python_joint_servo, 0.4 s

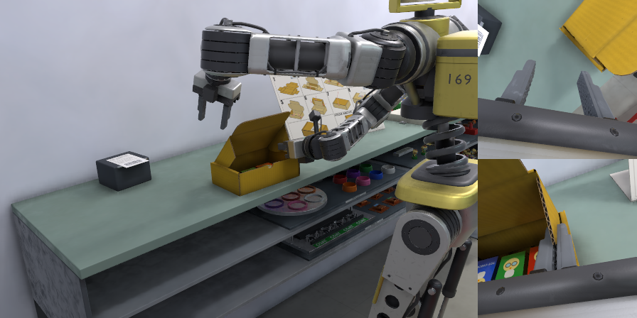R joints 44 4 -98 97 -33 -113 101, 428 6 85, 94 -28 -20, -29 -96 -5, 2. L joints 107 59 -105 111 85 -67 -22, 490 230 210, 38 -13 -92, -90 -27 -33, 55. Torso joints 466. Base. Camera -337 1086 487, 62 -72 -31, -77 -64 -7
right.servo_j([0.776, 0.068, -1.702, 1.699, -0.575, -1.971, 1.757])
right.gripper.move(0.002)
left.servo_j([1.869, 1.032, -1.829, 1.939, 1.486, -1.168, -0.387])
left.gripper.move(0.055)
torso.move(0.466)
base.move(0.000, 0.000, 0.000)

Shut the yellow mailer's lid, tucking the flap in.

right.servo_j([0.777, 0.068, -1.703, 1.698, -0.578, -1.973, 1.758])
right.gripper.move(0.000)
left.servo_j([1.928, 0.689, -1.801, 1.728, 1.777, -1.449, -0.768])
